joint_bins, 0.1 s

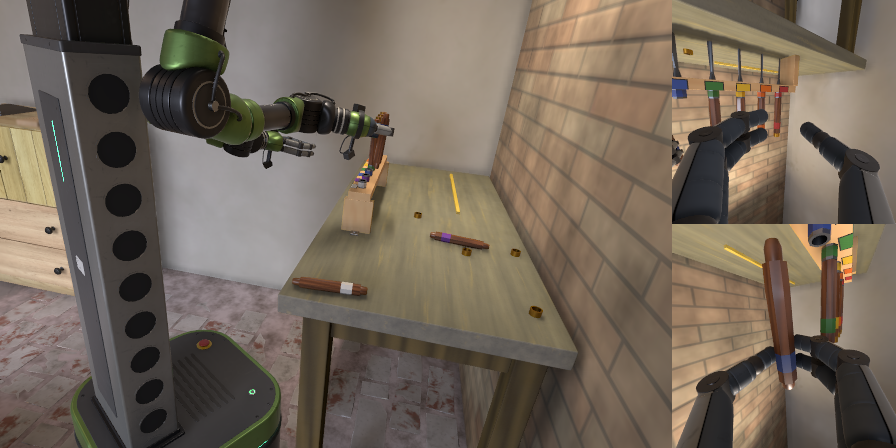R joints -16 -28 116 -82 -55 -14, 492 -230 998, 98 3 -22, -4 100 -5, 15, tips 0 -15 142, 12 17 145, -12 17 145. L joints -43 -19 92 -92 -59 7, 481 43 901, 91 -38 -19, 40 92 4, 35, tips 0 27 146, 12 -26 146, -12 -25 147. Torso joints 698. Base. Camera -362 -863 1181, 68 61 -39, 69 -72 8

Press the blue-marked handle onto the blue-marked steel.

120 132 119 120 119 143 0 128 128 128 128 128 128 128 128 128 128 128 128 128 128 128 72 128 128 128 128 128 128 128 128 128 128 128 128 128
